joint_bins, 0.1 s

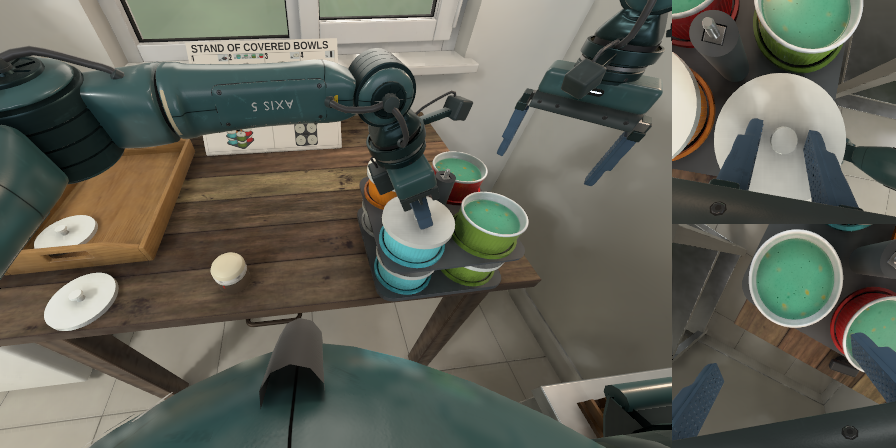R joints 97 69 -77 103 -82 109 -99, 419 -360 247, 0 0 -100, 70 71 0, 110. L joints 97 1 -91 87 -82 65 -4, 399 -174 182, 0 -42 -91, -100 -1 0, 36. Torso joints 320. Base. Camera 108 -9 486, 67 -7 -74, -11 -99 0

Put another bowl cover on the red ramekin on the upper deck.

128 128 128 128 128 128 128 255 131 129 131 128 131 131 128 85 128 128 128 128
